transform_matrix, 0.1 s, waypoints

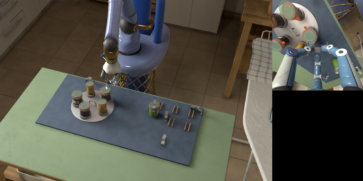R 412 28 166, 0 1 -100, -35 94 1, 20, tips 0 -20 146, 17 11 146, -12 7 144. Base. Camera 1719 542 1537, -67 -20 -72, -31 95 3
matrix: -0.935 -0.354 -0.002 0.412 -0.354 0.935 0.008 0.028 -0.001 0.008 -1.000 0.166; gripper: 0.020; thumb: 0.000 -0.020 0.146; index: 0.017 0.011 0.146; middle: -0.012 0.007 0.144
base: 0.000 0.000 0.000

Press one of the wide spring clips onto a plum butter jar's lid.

matrix: -0.885 -0.465 -0.002 0.423 -0.465 0.885 -0.001 0.002 0.003 0.000 -1.000 0.161; gripper: 0.006; thumb: 0.000 -0.016 0.145; index: 0.014 0.005 0.144
